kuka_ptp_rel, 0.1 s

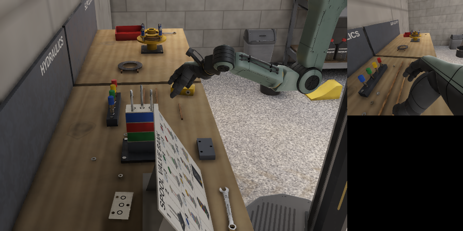R joints -36 -2 116 -45 -88 110, 558 145 179, 60 22 -77, 34 -94 -1, 78, tips 19 9 149, 31 107 150, 8 105 150, -13 48 80. Torso joints 731. Base. Camera 172 1244 733, 29 -82 -50, -94 -33 1

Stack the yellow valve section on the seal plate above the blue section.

PTP_REL {A1 3.76, A2 -0.91, A3 0.28, A4 1.62, A5 1.53, A6 -2.33}
GRIP(72.9)
SET_index({index_x 0.0, index_y -1.6, index_z 0.1})
SET_middle({middle_x 0.0, middle_y -2.0, middle_z 0.0})
